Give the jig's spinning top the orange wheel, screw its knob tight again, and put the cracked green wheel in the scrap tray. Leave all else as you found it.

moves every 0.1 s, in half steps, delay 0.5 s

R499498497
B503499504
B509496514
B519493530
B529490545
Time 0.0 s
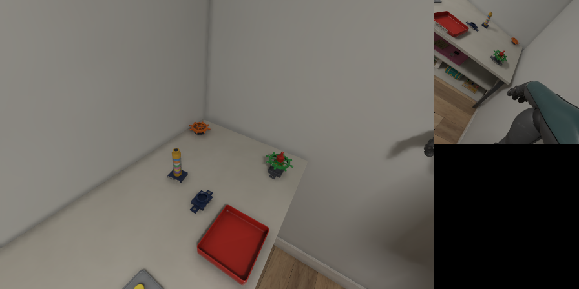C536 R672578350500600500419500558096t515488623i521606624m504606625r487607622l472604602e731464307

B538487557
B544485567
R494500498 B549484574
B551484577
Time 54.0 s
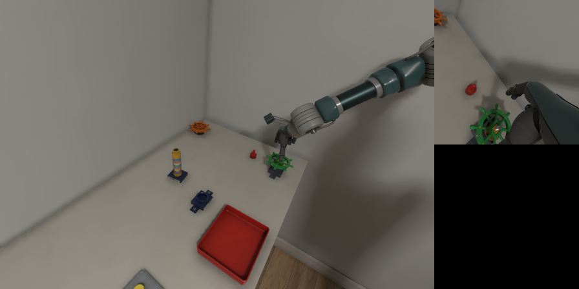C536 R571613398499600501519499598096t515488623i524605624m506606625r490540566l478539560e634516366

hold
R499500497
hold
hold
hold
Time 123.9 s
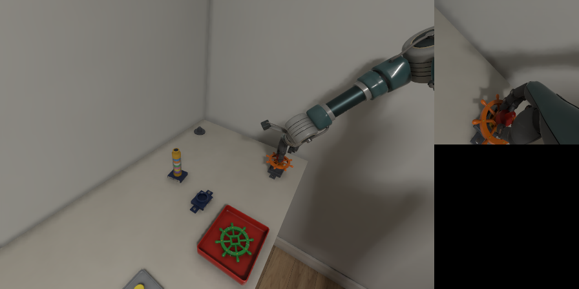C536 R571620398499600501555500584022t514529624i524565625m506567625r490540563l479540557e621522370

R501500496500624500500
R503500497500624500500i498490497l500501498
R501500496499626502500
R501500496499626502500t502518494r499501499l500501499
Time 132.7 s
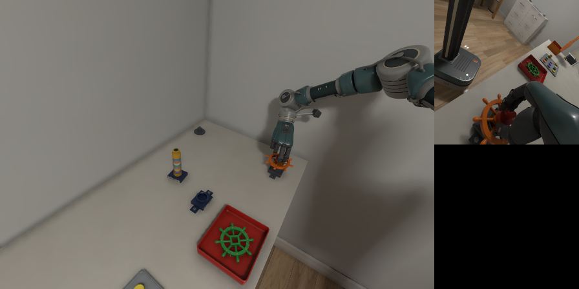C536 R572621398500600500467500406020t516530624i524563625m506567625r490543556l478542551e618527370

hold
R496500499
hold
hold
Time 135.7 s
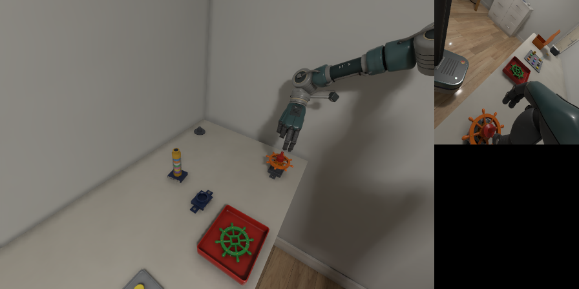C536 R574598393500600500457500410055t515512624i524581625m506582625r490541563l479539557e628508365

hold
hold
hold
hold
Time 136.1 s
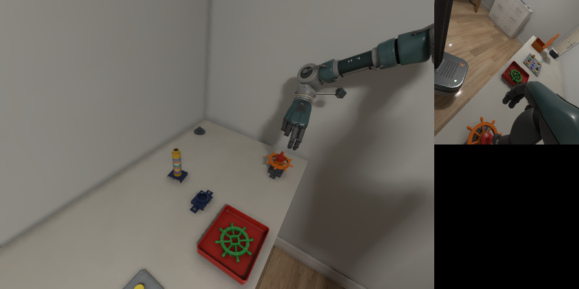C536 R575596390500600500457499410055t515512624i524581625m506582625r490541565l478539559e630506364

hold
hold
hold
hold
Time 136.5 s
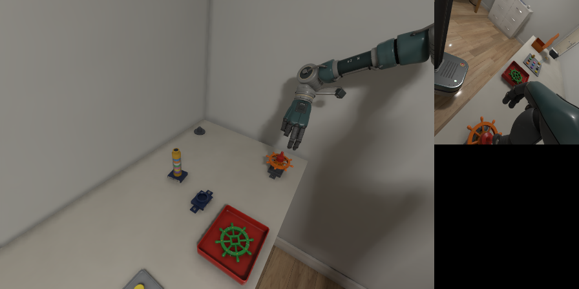C536 R575596390500600499457499410055t515512624i524581625m506582625r490541566l478539559e630506364

hold
hold
hold
hold
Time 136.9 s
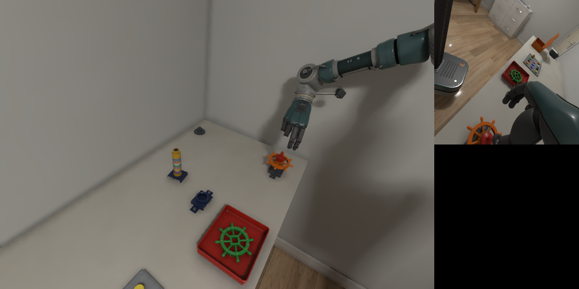C536 R575596390500600499457499410055t515512624i524581625m506582625r490541566l478539559e630506364

done
